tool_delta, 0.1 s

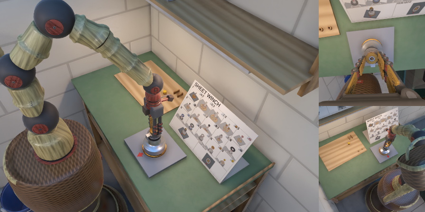R -25 933 750, 0 100 0, 49 0 -87, 40. Base. Camera 1104, 0 72 69, 100 0 0

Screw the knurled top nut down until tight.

R500500500500500501510 B500500500
